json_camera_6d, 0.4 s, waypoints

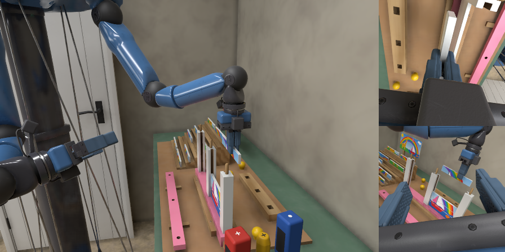R -210 44 589, 68 -30 67, 60 -29 -74, 94. L 141 74 777, 3 96 29, -99 7 -13, 8. Base. Camera 581, -3 -96 -29
{"right": {"position": [-0.210, 0.044, 0.589], "rotation": [-0.419, -0.908, 0.017, 0.602, -0.291, -0.743], "gripper": 0.094}, "left": {"position": [0.141, 0.074, 0.777], "rotation": [0.144, 0.283, -0.948, -0.989, 0.074, -0.128], "gripper": 0.008}, "base": [0.000, 0.000, 0.000]}

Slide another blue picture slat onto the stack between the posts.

{"right": {"position": [-0.210, 0.043, 0.590], "rotation": [-0.419, -0.908, 0.018, 0.602, -0.292, -0.743], "gripper": 0.094}, "left": {"position": [0.142, 0.076, 0.762], "rotation": [0.143, 0.278, -0.950, -0.989, 0.074, -0.128], "gripper": 0.000}, "base": [0.000, 0.000, 0.000]}
